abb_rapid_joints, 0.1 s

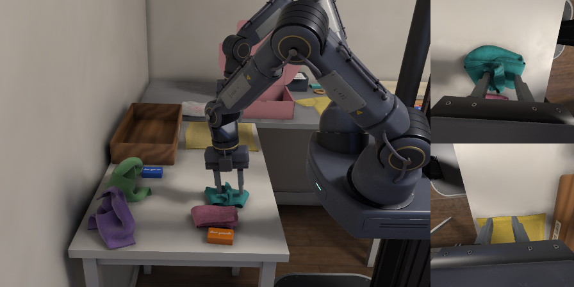R joints 11 21 18 115 -34 53 -61, 400 -211 910, 0 0 -100, 100 -1 0, 36. L joints -11 50 12 101 -35 50 -49, 415 54 808, -13 2 -99, -98 15 14, 48. Torso joints 481. Base. Camera 489 971 1371, -3 -91 -42, -100 2 3
T_ROB_R: MoveAbsJ [10.7,20.7,18.1,114.7,-33.8,52.8,-60.6], vmax, fine, tool0;
T_ROB_R: g_MoveTo 36.0;
T_ROB_L: MoveAbsJ [-11.3,50.4,12.1,101.5,-35.1,50.2,-49.1], vmax, fine, tool0;
T_ROB_L: g_MoveTo 47.8;
Set_torso [481.3];
Set_base [0.0,0.0,0.0];

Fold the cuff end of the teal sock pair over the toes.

T_ROB_L: MoveAbsJ [-11.5,49.2,11.9,104.2,-35.4,48.7,-47.9], vmax, fine, tool0;
T_ROB_L: g_MoveTo 50.8;
Set_base [-0.2,-0.2,0.0];
